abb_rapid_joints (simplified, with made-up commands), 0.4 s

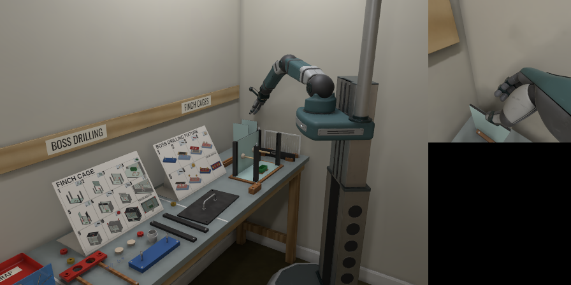R joints 76 72 55 11 53, 286 -762 256, 53 -15 -83, -44 -89 -12, 35, tips 15 22 125, 21 71 125, 4 72 125. Torso joints 859. Base. Camera 501 1539 798, 2 -95 -31, -100 -1 -2
MoveAbsJ [76.1,71.5,54.6,11.5,53.1], v10, fine, tool0;
g_MoveTo 34.7;
Set_thumb [15.2,21.7,124.8];
Set_index [21.1,71.1,125.4];
Set_middle [3.7,71.8,125.3];
Set_torso [858.7];
Set_base [0.0,0.0,0.0];

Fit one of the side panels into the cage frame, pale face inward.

MoveAbsJ [76.4,75.1,48.8,13.4,52.9], v60, fine, tool0;
Set_thumb [15.4,21.7,124.8];
Set_index [21.1,71.1,125.9];
Set_middle [3.8,72.0,125.8];
Set_base [-0.3,0.0,0.0];
